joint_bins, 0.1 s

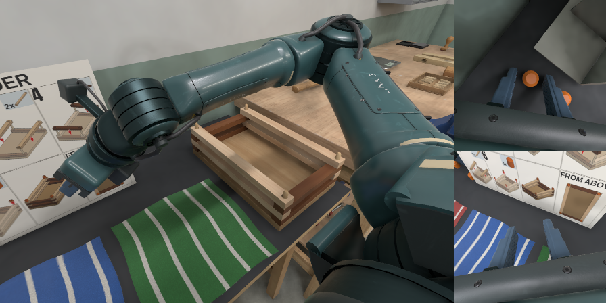R joints 108 42 -100 128 -119 55 63, 454 -31 162, 59 45 -67, 61 -79 0, 38. L joints 83 42 -88 44 116 -72 -68, 635 337 20, 21 -45 -87, -90 -43 1, 38. Torso joints 283. Base. Head -39 38. Camera 97 -54 424, 61 -50 -61, -63 -78 0

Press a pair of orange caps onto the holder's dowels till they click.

128 128 128 128 128 128 128 89 128 128 128 127 128 128 128 89 128 128 128 128 128 128
